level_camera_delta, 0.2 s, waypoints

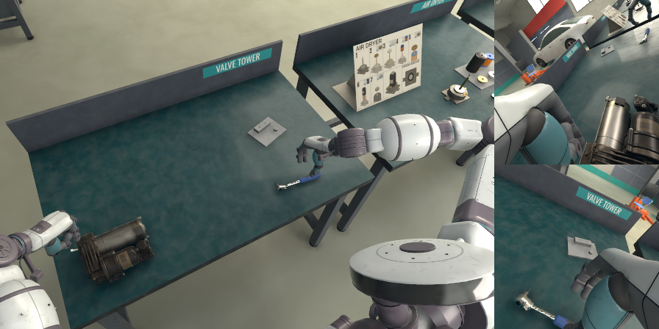R 280 1022 740, -8 99 -11, -39 7 92, 51, tips 21 22 153, 34 94 155, 9 94 155. L -463 969 412, 6 98 17, -35 18 -92, 0, tips 30 -55 100, 26 -60 154, 8 -54 93. Base. Camera 1134, 4 81 58, 100 -5 0

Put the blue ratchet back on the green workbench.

done
